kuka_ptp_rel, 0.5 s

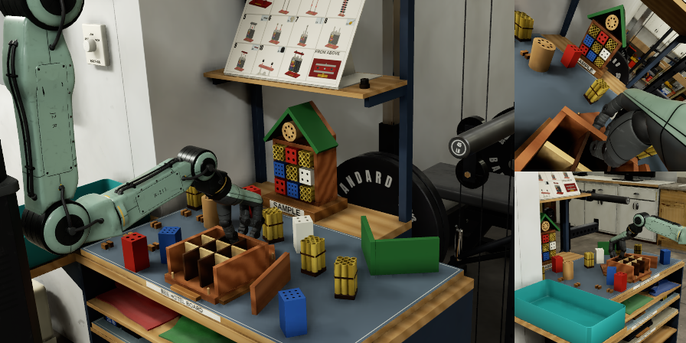R joints -2 -11 111 1 -62 -1, 512 39 794, 3 0 -100, 100 5 3, 10, tips 20 41 148, 32 71 150, 2 71 149, -14 51 67. Torso joints 687. Base. Camera -470 -1147 1473, 63 71 -32, 73 -68 -6

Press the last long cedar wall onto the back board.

PTP_REL {A1 1.62, A2 0.87, A3 2.78, A4 1.10, A5 -3.70, A6 -1.69}
GRIP(30.1)
SET_thumb({thumb_x 0.0, thumb_y -8.9, thumb_z 0.3})
SET_index({index_x -0.4, index_y 10.7, index_z 0.4})
SET_middle({middle_x 4.2, middle_y 11.1, middle_z 1.2})
SET_ring({ring_x 0.0, ring_y -2.3, ring_z 9.9})
